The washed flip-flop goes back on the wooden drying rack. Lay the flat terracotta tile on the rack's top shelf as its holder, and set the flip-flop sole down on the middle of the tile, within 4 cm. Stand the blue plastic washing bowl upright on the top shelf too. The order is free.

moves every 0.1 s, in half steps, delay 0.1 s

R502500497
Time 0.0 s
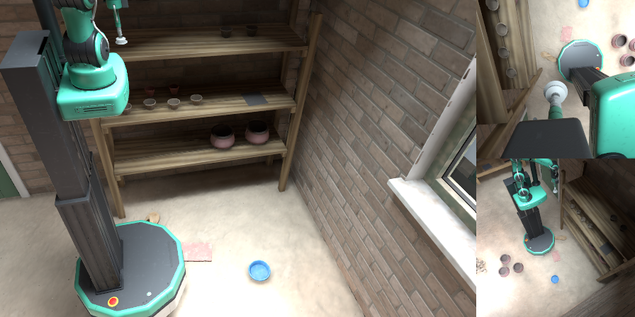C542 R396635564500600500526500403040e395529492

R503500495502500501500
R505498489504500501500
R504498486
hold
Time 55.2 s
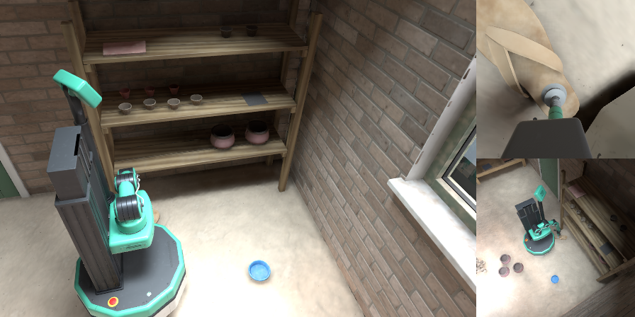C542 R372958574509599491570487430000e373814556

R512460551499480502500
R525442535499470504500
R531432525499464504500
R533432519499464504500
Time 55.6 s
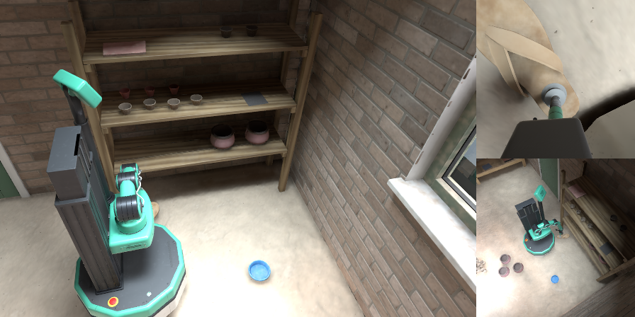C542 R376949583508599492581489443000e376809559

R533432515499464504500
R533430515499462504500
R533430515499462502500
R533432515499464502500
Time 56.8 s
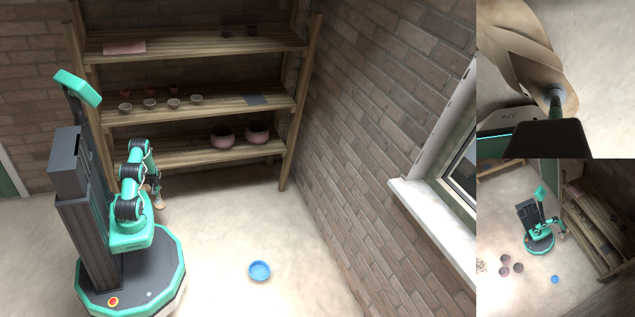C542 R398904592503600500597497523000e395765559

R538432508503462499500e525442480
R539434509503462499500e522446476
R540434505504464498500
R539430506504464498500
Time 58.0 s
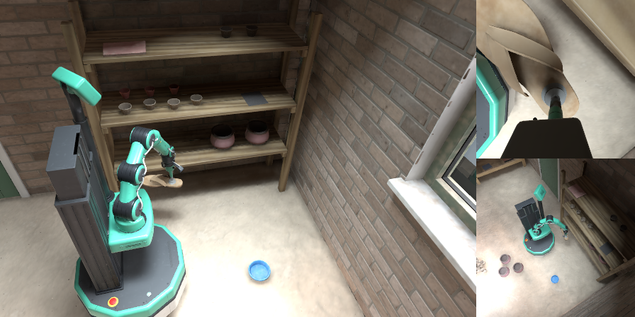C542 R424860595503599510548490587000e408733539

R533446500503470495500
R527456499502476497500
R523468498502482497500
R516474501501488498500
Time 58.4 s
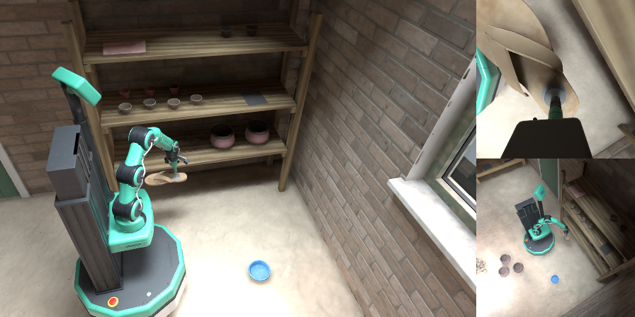C542 R430849595504599512528487595000e410728532

R509486501501494498500
R504496501502498501500
hold
R500500500502500501500
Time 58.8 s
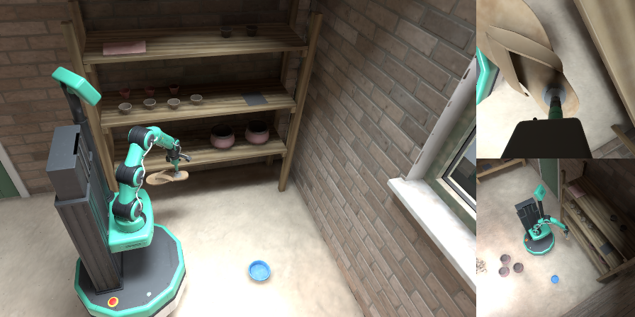C542 R432847594504599512524487596000e410726530

hold
R502496501
R502490501
R501482503e500482500
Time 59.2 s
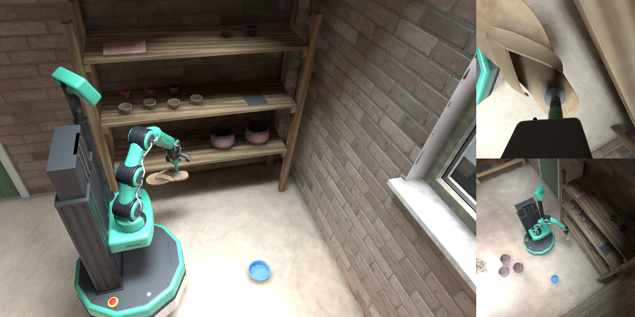C542 R432846594504599513524487596000e410726530

R500476500e500472500
R502472501e500468500
R500468500502500501500e500464500
R502460501e499458497
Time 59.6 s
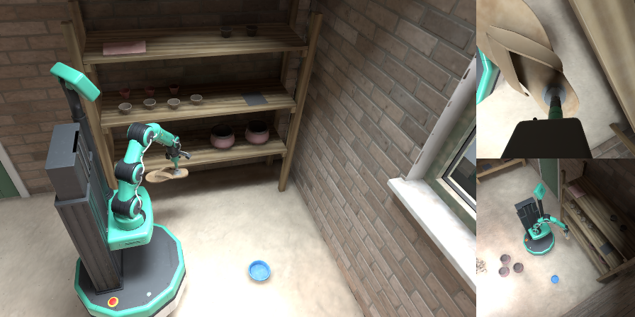C542 R432841595504599513524487596000e410721530

R500454500e498452499
R500448500e498450496
R502442501e497448493
R502448501e498452496
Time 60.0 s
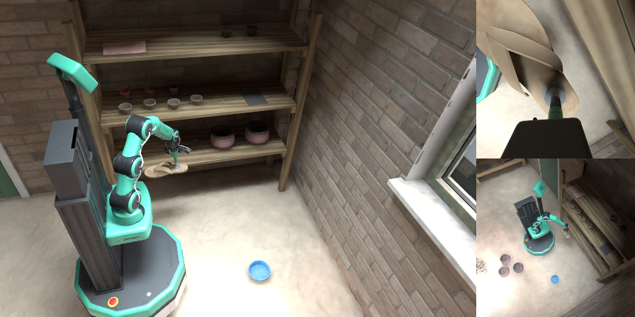C542 R432830595504599513524486596000e410711529

R502452501e498452499
R500456500e500454500
R500458500e500456500
R502458501e498456499
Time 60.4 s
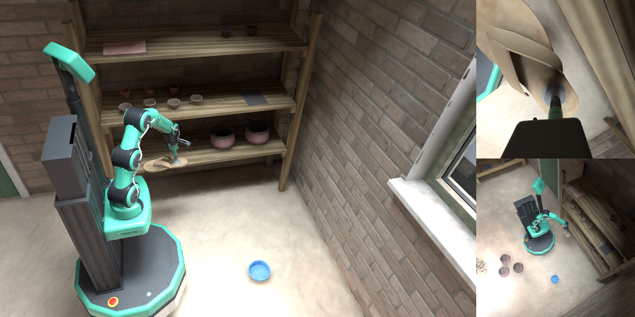C542 R432820595504599513524486596000e410701529

R502456501e498456499
R502456501e498456499
R502458501e498456499
R500456500e498456499
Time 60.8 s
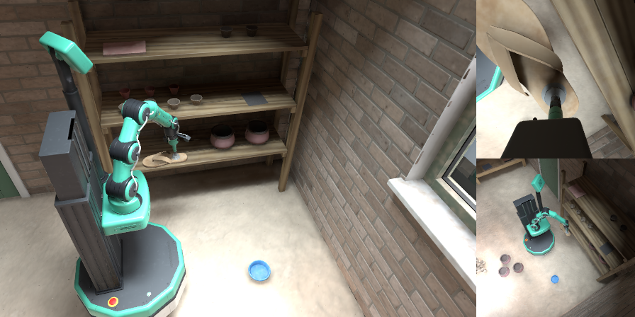C542 R432810595504599513524486596000e410692529

R500458500e498456499
R502456501e498456499
R502458501e498458499
R502458501e498458499
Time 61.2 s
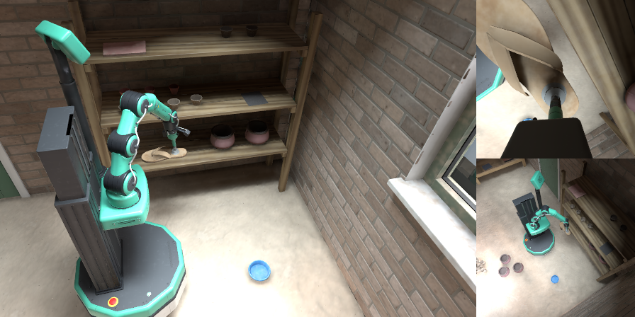C542 R432801595504599513524486596000e410682529

R500460500e498458499
R500460500e498458499
R502458501e498458499
R502456501e498456499
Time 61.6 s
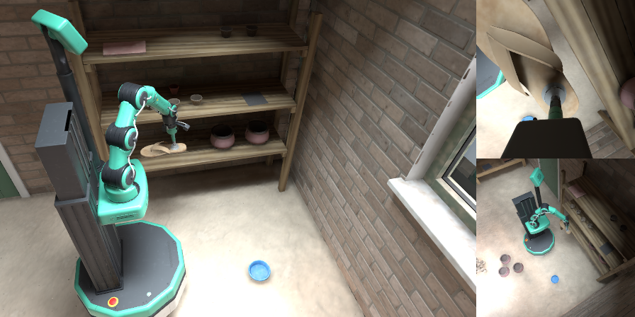C542 R432792595504599513524486596000e410674529

R502456501e498454499
R502456501e498454499
R502456501e498456499
R502456501e499456497
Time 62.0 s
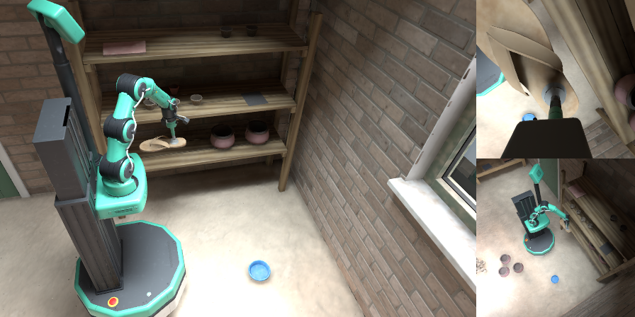C542 R432783595504599513524486596000e410664529

R502460501e498458499
R502460501e498458499
R500458500e498456499
R500454500e498454496
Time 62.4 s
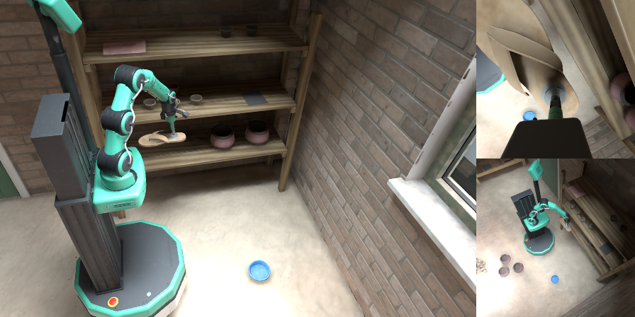C542 R432774595504599513524486596000e410655529

R502456501e498456499
R502456501e498456499
R503458499e498456499
R502456501e498456499
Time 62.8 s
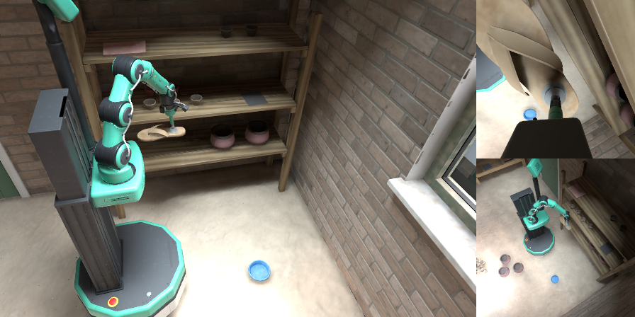C542 R432764595504599513524486596000e410646529

R502456501e498456499
R502460501e500458500
R502460501e498458499
R502462501e498460499
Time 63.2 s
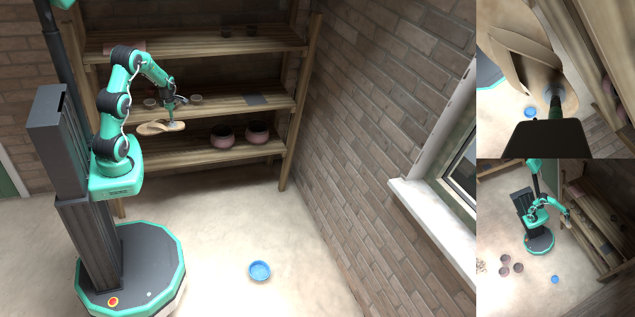C542 R432755595504599513524486596000e410637529

R502464501e500460500
R502470501e499462504
R502478501e501472503
R502484501e500482500
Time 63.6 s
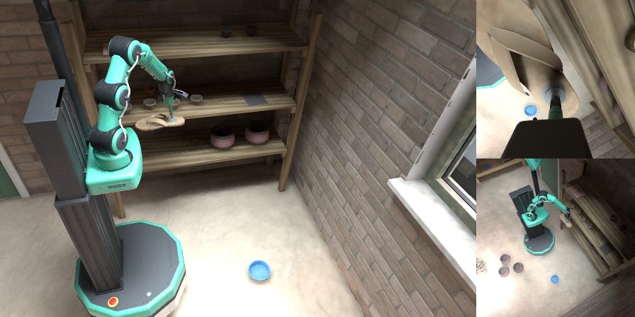C542 R432748595504599513524486596000e410628530

hold
hold
hold
R502496501
R502490501e498490499
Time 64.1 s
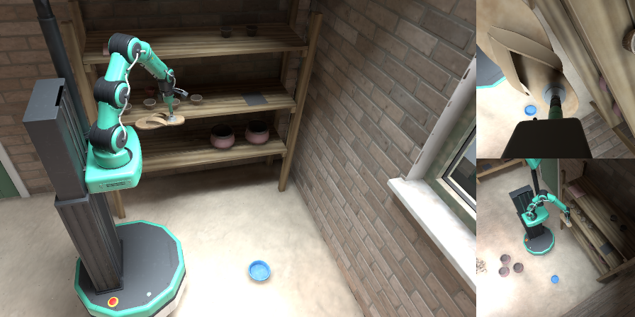C542 R432747595504599513524486596000e410626530

R502484501e498482499
R502478501e498476499
R500472500e498470499
R500462500e498462499
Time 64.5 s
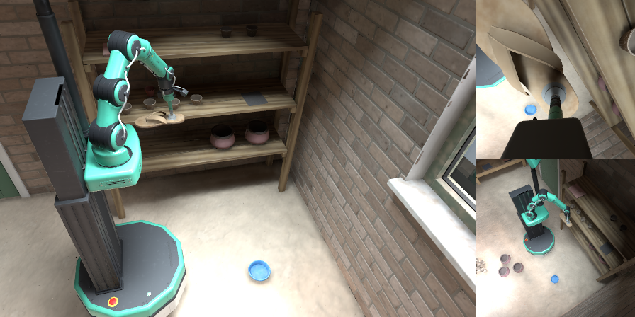C542 R432744595504599513524486596000e410623530

R502456501e499456497
R503450499e498454496
R503446499e497452493
R502448501e497452493
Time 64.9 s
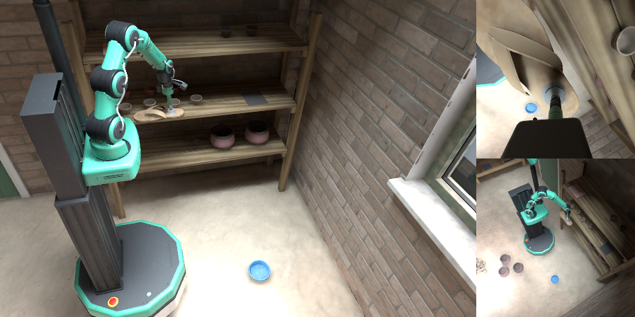C542 R432735595504599513524486596000e410614529

R502456501e498456499
R502456501e498456499
R502458501e500458500
R502460501e498458499
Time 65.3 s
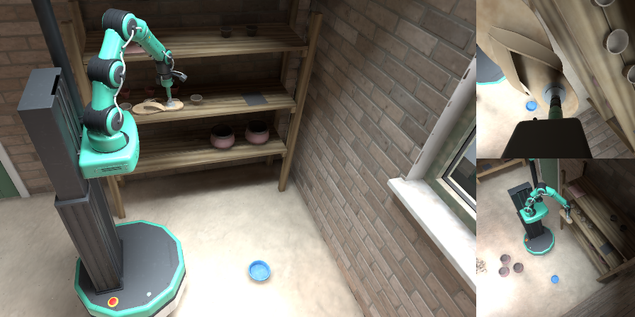C542 R432724594504599513524486596000e410605529

R502458501e498458499
R502458501e498458499
R502460501e498458499
R502458501e498458499
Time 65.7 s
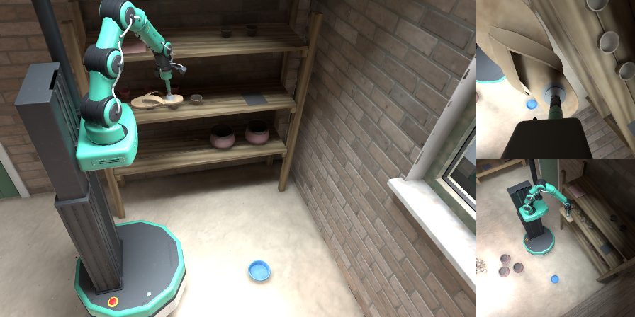C542 R432715594504599513524486596000e410596529

R502458501e498458499
R503458502e498458499
R502462501e500460500
R502458501e498458499
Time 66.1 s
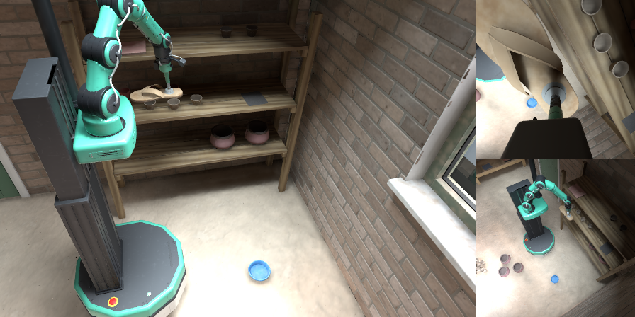C542 R432707595504599513524486596000e410587529

R502458501e498456499
R502454501e499454497
R503458499e498456499
R503456499e499456497
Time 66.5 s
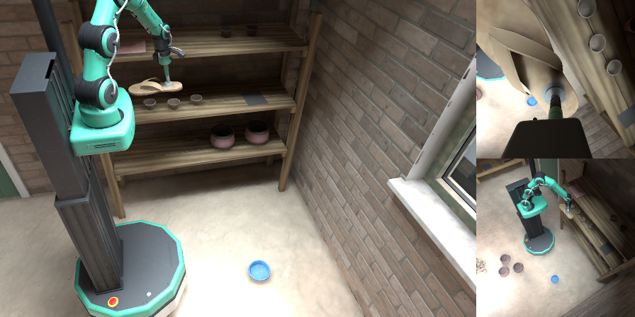C542 R432698595504599513524486596000e410578529

R502460501e498458499
R502458501e498458499
R502460501e498458499
R502458501e498458499
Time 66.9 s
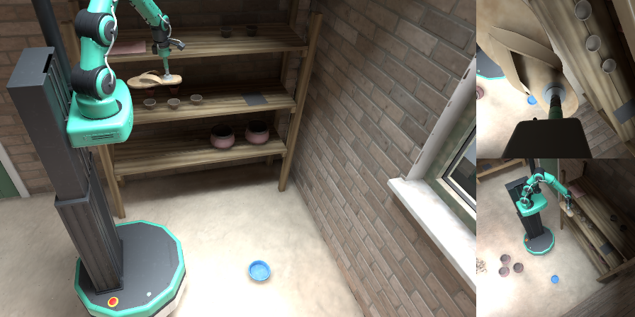C542 R432689594504599513524486596000e410569529

R502460501e498458499
R503456502e498458499
R503458502e498458499
R502458501e498458499
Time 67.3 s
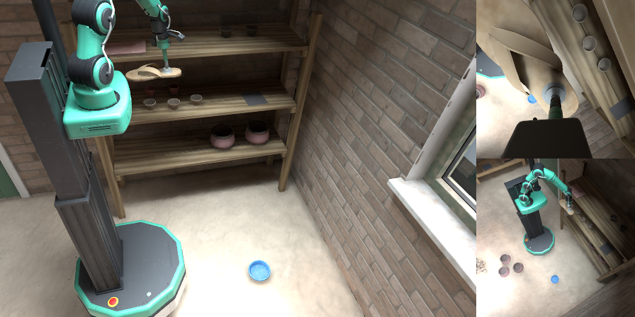C542 R432680594504599513524486596000e410560529

R502462501e498458499
R502458501e498458499
R503458499e498458499
R502458501e498458499
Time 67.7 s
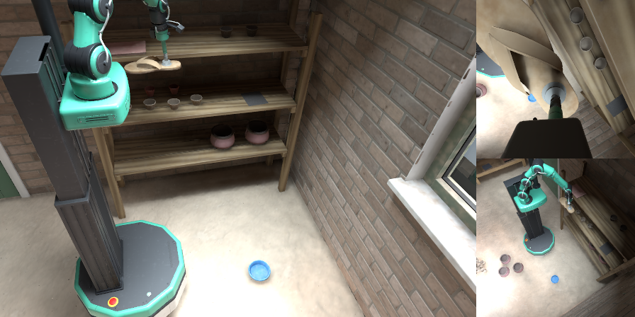C542 R432671595504599513524486596000e410551529

R502464501e499460502
R502472501e501462506
R503480502e501472503
R503488502e500484500
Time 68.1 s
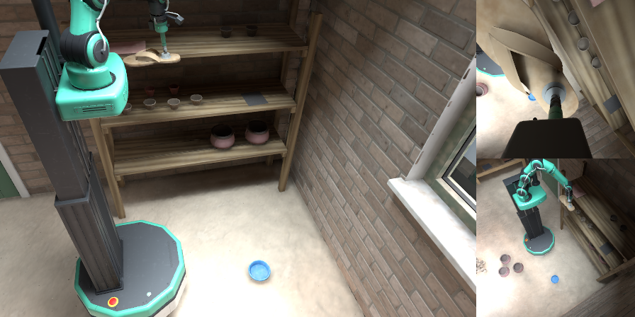C542 R431663595504599513524486596000e410543530

R503492499
hold
hold
hold
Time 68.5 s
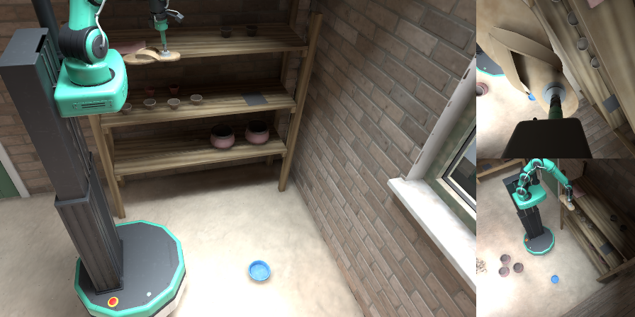C542 R432662594504599513524486596000e410541530

R485500519
R468500539
R451502557
R438502570
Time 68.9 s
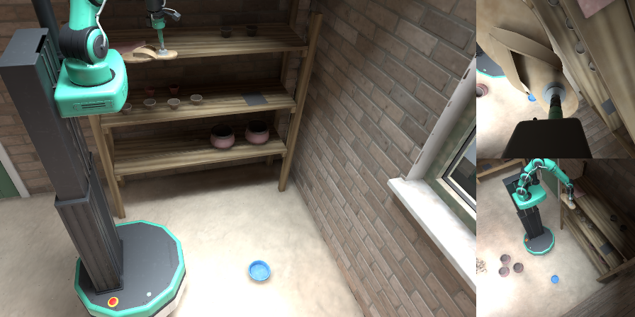C542 R427662599504599513524487596000e409542532

R431502577
R429502580
R428502582
R427504579
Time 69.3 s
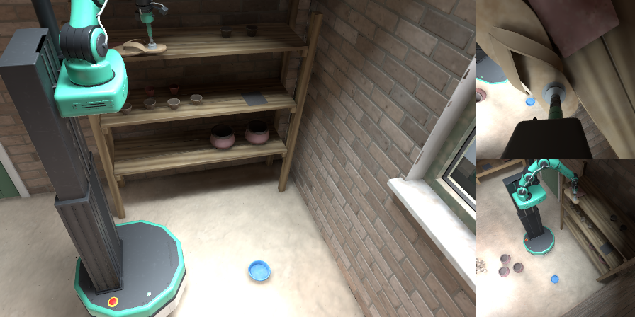C542 R411662616504599513524487596000e403548541

R431504577503498502500
R436504573
R445508562
R455512552
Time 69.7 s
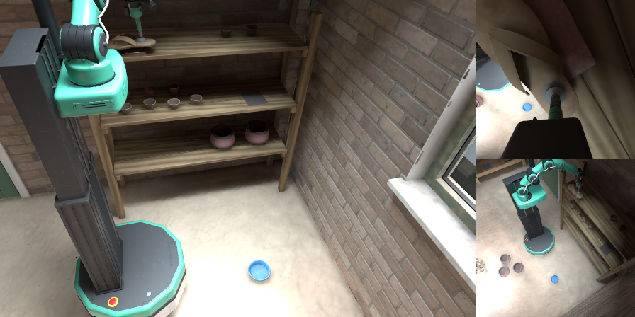C542 R396663631503599513524487596000e396558551

R468516539
R479516529
R490510515
hold
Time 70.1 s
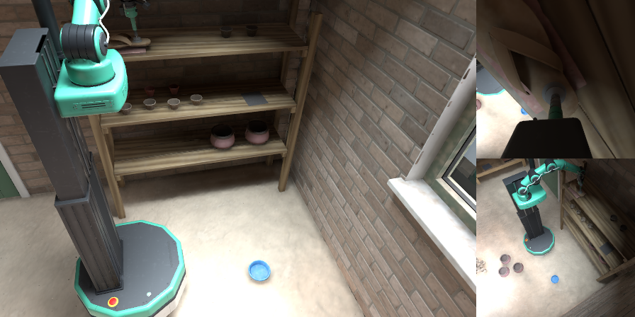C542 R390666639503599513524486596000e392567556

hold
hold
hold
hold
R502502504
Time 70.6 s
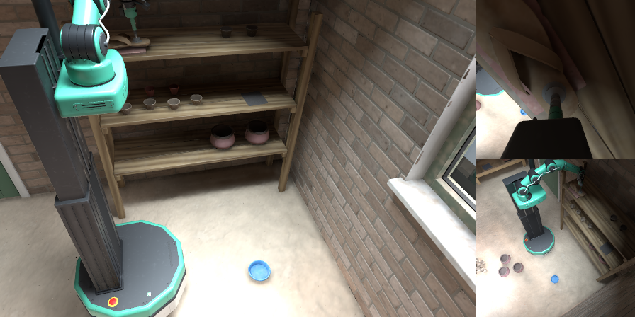C542 R390666639503599514524486596000e392567557

R503502507
R504502505
hold
hold
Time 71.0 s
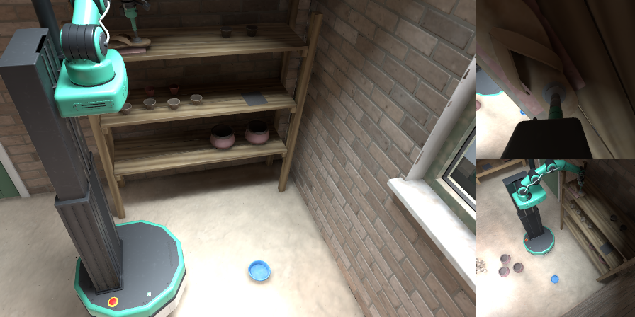C542 R390667639503599514523486596000e392568557

R501500503500500500500
R501502503
R501506503
R502510504
R503512502
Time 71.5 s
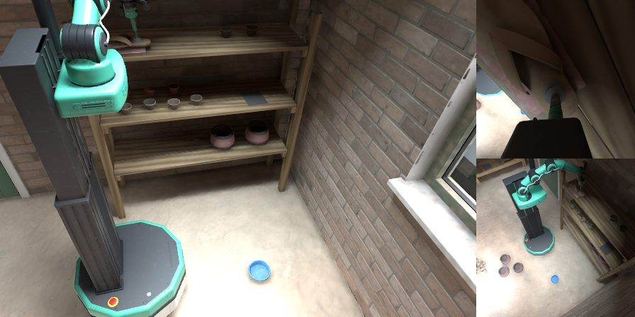C542 R390667639503599513523486596000e392569557

R503512502
R502512501
R502512501
R502500501
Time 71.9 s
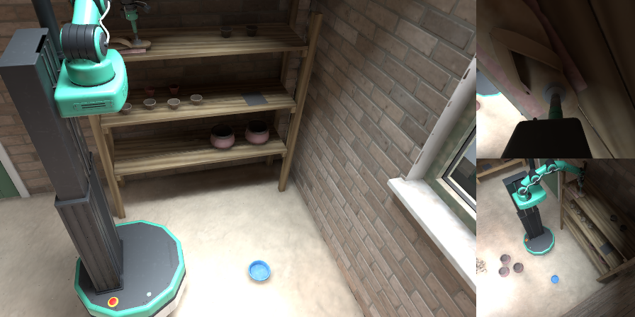C542 R390669639503599514523486596000e392569558

hold
hold
hold
hold
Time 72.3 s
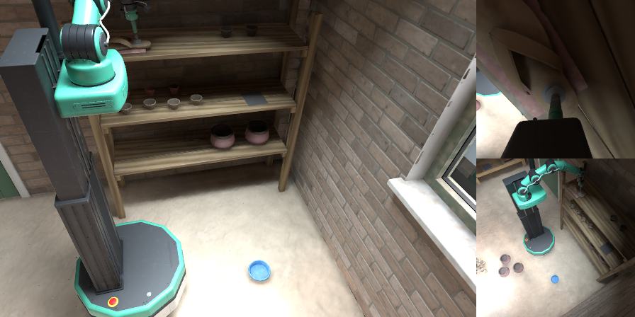C542 R390669639503599513524486596000e392569558

hold
R502500504500500500530
hold
hold
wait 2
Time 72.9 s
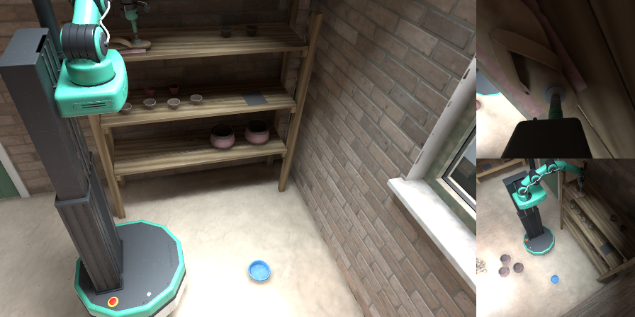C542 R390669640503599513523486596040e392569558

hold
R501488491
R501474491
R503450492
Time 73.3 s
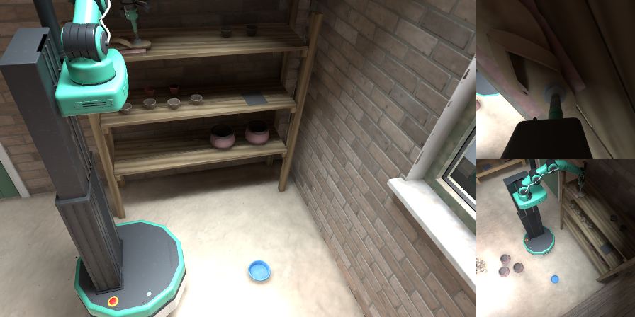C542 R390669640503599513524486596040e392568557

R509426489504500501500
R526428471
R553454444496500499500
R572480425488500500500
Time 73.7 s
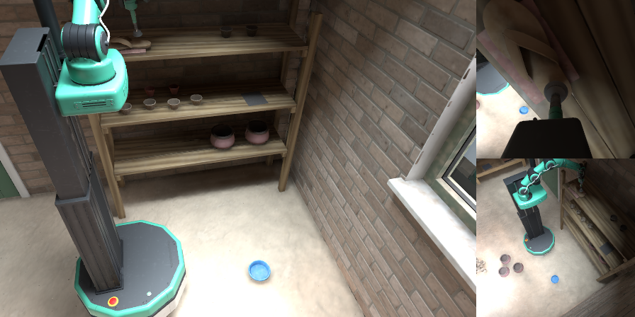C542 R392656637503599516524484596040e393558551

R580490421487500501500
R580494421487500501500
R580492421489500502500
R576492423492500502500
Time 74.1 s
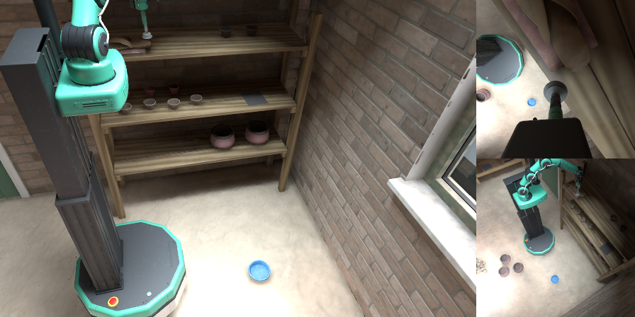C542 R409653621503600508524492597040e400550543

R574494426492500502500
R566494431492500502500
R557496442
R544496455496500499500
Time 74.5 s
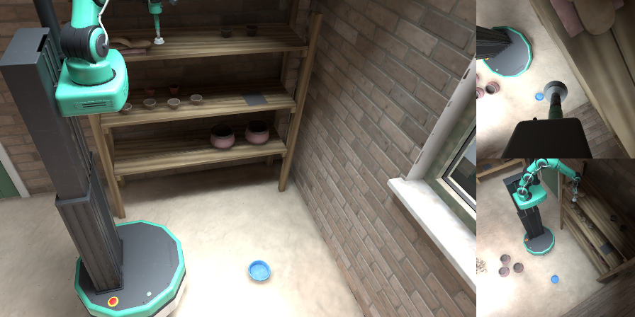C542 R424652606501600502524498597040e407544536

R533496464496500499500
R522496476497500501500
R510496488
hold
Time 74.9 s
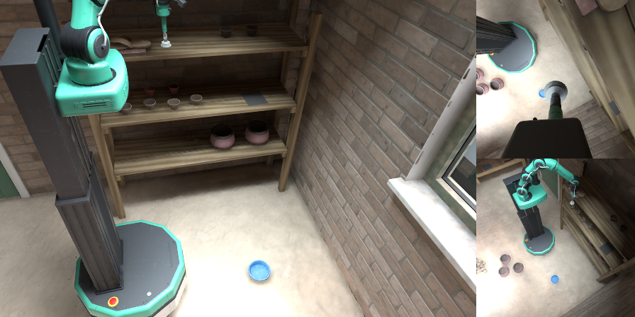C542 R432651598500600500524500597040e410542532

hold
hold
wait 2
R499498494
R497498493
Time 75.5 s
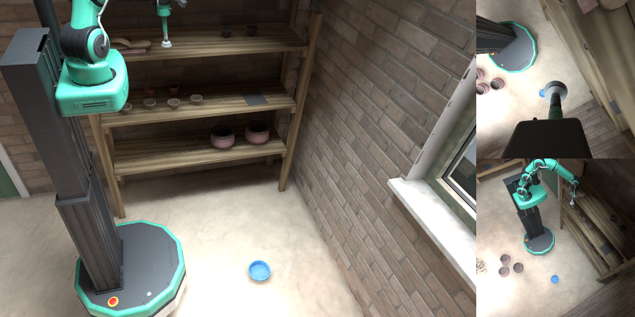C542 R432651598500600500524500597040e410542532

hold
R501498496
hold
R499498497
R499500497
R499504497
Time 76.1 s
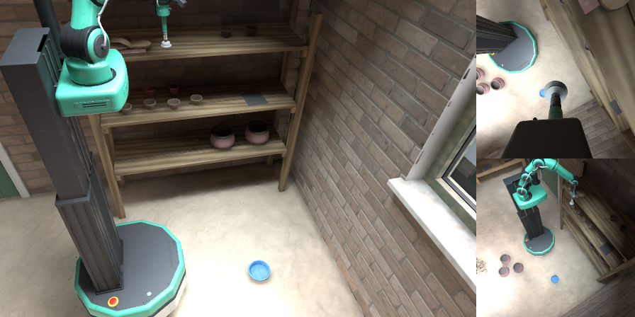C542 R432651597500600500524500597040e410542531

R499510497e501514506
R499518497e501524503
R499526497e501532503
R501530498e501536503
